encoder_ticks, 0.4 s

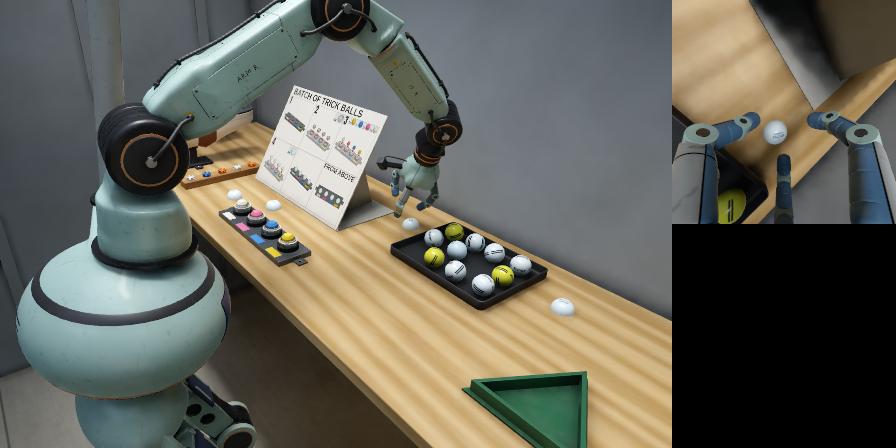R joints -8 46 84 34 48 -58, 545 186 70, -5 43 -90, 76 61 24, 61, tips 0 -39 147, 33 19 147, -34 19 146. Torso joints 286. Base. Camera -10 -802 585, 32 83 -46, 94 -35 0
1960,2574,3004,2436,2590,1386,61,0,-39,147,33,19,147,-34,19,146,286,0,0,2048

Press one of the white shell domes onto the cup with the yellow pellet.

1951,2627,2901,2382,2644,1442,61,0,-38,147,33,20,147,-34,19,146,286,0,0,2048
